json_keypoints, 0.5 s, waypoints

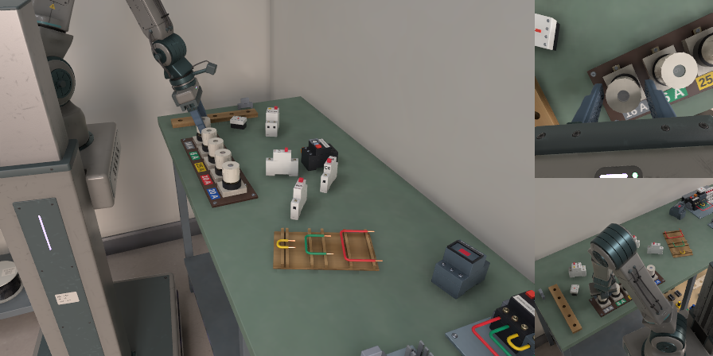R 153 -365 865, -6 -32 -95, -98 20 -1, 54. Base. Camera -997 -292 1378, 83 -19 -52, -22 -98 0
{"arm": {"points": [160.6, -326.7, 978.6, 189.5, -372.4, 865.4, 117.4, -357.7, 864.9]}, "base": [0.0, 0.0, 0.000]}

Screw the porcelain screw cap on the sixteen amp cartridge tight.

{"arm": {"points": [152.2, -363.7, 987.7, 184.2, -344.9, 867.8, 122.0, -384.2, 867.6]}}
